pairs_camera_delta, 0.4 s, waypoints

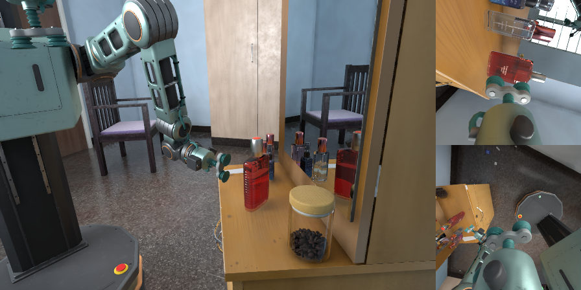R -268 -149 371, 7 94 33, -98 14 -17, 40. L 22 60 614, 76 29 -58, 5 -92 -40, 40. Camera 913, -5 -95 -29

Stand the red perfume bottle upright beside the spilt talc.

R: position x=+0 y=+0 z=+0 | L: position x=-15 y=-7 z=+10 rotation rx=+1.8 ry=-1.3 rz=+2.3
